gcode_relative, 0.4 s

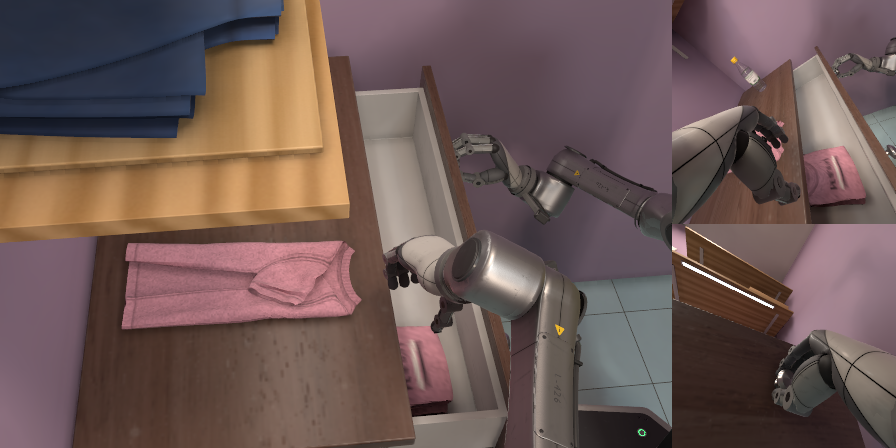R 412 -463 59, 98 18 -7, 13 -32 94, 15, tips 16 35 133, 24 68 134, 7 66 134, -11 66 132. L 497 3 284, 6 2 -100, -47 88 -2, 64, tips 12 -11 134, 25 -91 135, 7 -91 135, -11 -91 132. Base. Camera 598 588 1150, 2 -63 -77, -100 -5 1

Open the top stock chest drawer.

T1 G91 G1 X-33.1 Y-5.0 Z0.1 A0.0 B0.0 C0.0 S0.5
T2 G91 G1 X0.0 Y0.0 Z0.0 A0.0 B0.0 C0.0 S63.4
M100 (base) 0.2 0.0 0.0
